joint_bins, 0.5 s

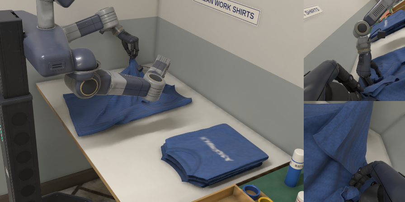R joints -2 75 -80 43 89 -52 -28, 609 113 824, 0 0 -100, 41 91 0, 27, tips 15 26 125, 23 68 125, 6 68 126, -10 41 66, -22 39 60. L joints -5 107 114 71 -67 -107 -122, 563 254 978, 15 -31 -94, -41 84 -35, 0, tips 15 -40 125, 25 -48 125, 6 -49 126, -10 -43 56, -22 -42 51. Torso joints 509. Base. Camera -368 -1301 1692, 50 72 -47, 84 -54 7

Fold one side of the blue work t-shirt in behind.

133 132 131 138 125 127 136 70 128 128 128 128 128 128 128 128 128 128 128 128 128 128 128 128 128 128 128 128 128 128 0 128 128 128 128 128 128 128 128 128 128 128 128 128 128 128 128 128 128 128
